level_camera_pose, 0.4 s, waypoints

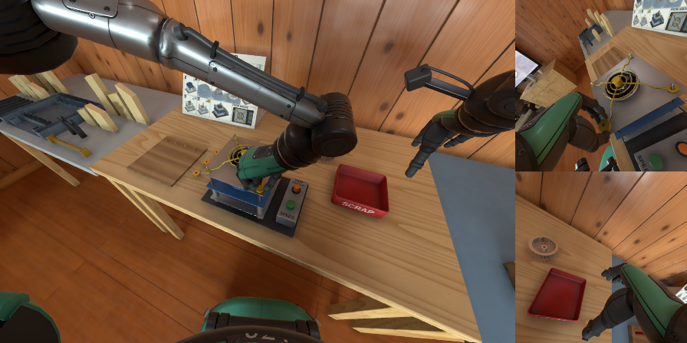R 348 267 278, 0 100 0, 63 0 78, 96, tips 15 -12 123, 21 106 124, 4 106 125, -13 107 122, -28 104 102. L 3 319 243, 1 100 2, 93 0 -38, 18, tips 14 -30 124, 24 -63 125, 6 -62 124, -11 -43 56, -22 -42 51. Base. Head 4 41. Camera 487, -1 75 66, 100 1 0
R587567319500600500563500578096t500500500i500500500m500500500r500500500l500500500 L501580311501600502593500462018t500500500i500500500m500500500r500500500l500500500 B500500500 E500500

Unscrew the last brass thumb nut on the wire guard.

L501580311501600501592499462018t500501500i500499500m500499500
